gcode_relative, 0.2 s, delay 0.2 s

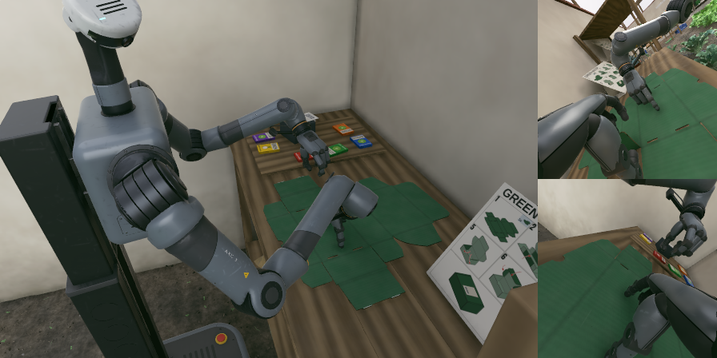R 534 -48 837, 1 3 -100, 5 100 3, 64, tips 17 -11 122, 28 95 126, 6 44 75, -13 40 66. L 570 137 925, 8 -24 -97, -22 94 -26, 33, tips 17 -12 110, 27 -80 112, 6 -43 75, -13 -41 67. Base. Camera 114 -771 1613, 25 78 -57, 94 -34 -6

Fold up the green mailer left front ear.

T1 G91 G1 X0.0 Y0.0 Z0.0 A0.0 B0.0 C0.0 S49.0
T2 G91 G1 X-50.1 Y3.5 Z-14.3 A0.6 B0.4 C-4.8 S33.4
